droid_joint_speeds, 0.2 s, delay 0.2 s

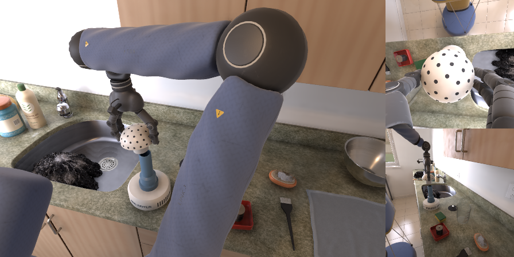R joints 156 16 -116 112 -73 58 92, 544 -24 1221, -3 -13 -99, 12 98 -13, 109, tips 0 -71 177, 15 61 178, -15 62 178. Torso joints 528. Camera -21 -344 1748, 77 17 -62, 24 -97 2

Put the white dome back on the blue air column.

[-0.02, -0.02, 0.00, 0.01, 0.00, -0.01, 0.00, 0.38, 0.000, 0.000, 0.000, 0.000, 0.000, 0.000, 0.000, 0.000, 0.000, 0.000]
